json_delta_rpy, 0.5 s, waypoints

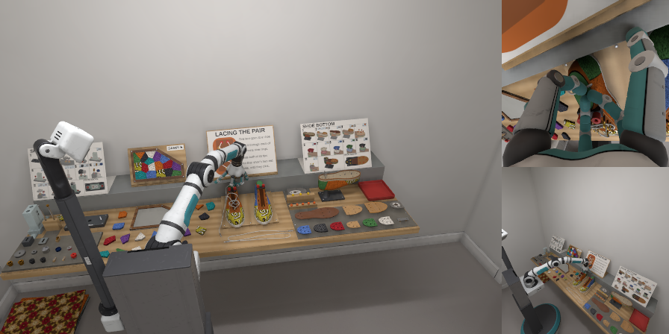R 733 -290 127, 13 16 -98, -96 -23 -16, 7, tips 0 -10 134, 90 -30 144, 7 8 134, -8 10 134, -100 -32 140. Base. Camera -833 -279 1203, 85 -6 -53, -10 -99 -5

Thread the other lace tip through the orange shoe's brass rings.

{"arm": {"position": {"x": -0.1, "y": 0.2, "z": -0.4}, "rotation": {"roll": 0.2, "pitch": 0.2, "yaw": 0.0}, "grip": 0.09, "thumb": {"thumb_x": 0.0, "thumb_y": -5.0, "thumb_z": -1.0}, "index": {"index_x": 21.0, "index_y": -5.5, "index_z": -13.6}, "middle": {"middle_x": 1.9, "middle_y": 3.5, "middle_z": -1.4}, "ring": {"ring_x": -1.4, "ring_y": 1.4, "ring_z": -1.0}, "little": {"little_x": -7.1, "little_y": -2.6, "little_z": -5.5}}}
